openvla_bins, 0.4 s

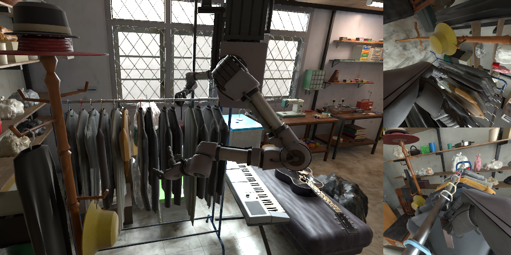R -76 -169 1623, 8 91 -41, -97 -2 -24, 0, tips 15 39 124, 21 52 126, 5 53 125, -12 43 56, -28 40 50. L -126 142 974, -49 -44 75, 51 -84 -16, 96, tips 15 12 123, 26 -105 124, 5 -106 125, -16 -106 122, -40 -102 103. Base. Camera 1702, 3 -94 -33

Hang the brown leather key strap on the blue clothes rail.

131 145 125 129 129 129 0 128 128 128 128 128 128 128 128 128 128 128 128 128 128 128 128 128 128 128 128 128 255 128 128 128 128 128 128 128 128 128 128 128 128 128 128 128 128 128 128
